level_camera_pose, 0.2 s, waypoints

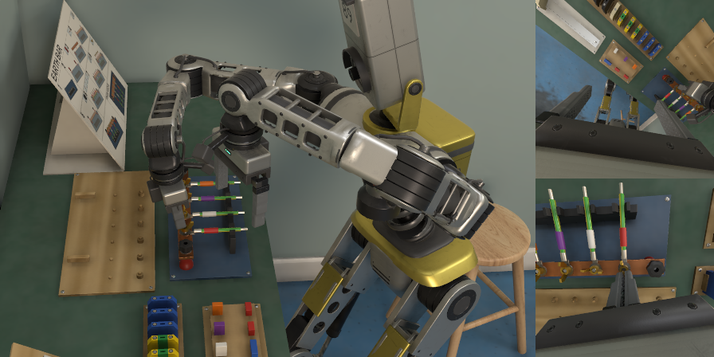R -139 1075 1337, 15 99 6, 30 1 -95, 3. L -12 840 1108, 0 100 0, -54 0 84, 110. Base. Camera 1152, 2 58 81, 100 -4 0
R465769584515599506530501405003 L497710527500600500446500584110 B500500500

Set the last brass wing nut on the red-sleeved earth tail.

R465769585516599499487501401000
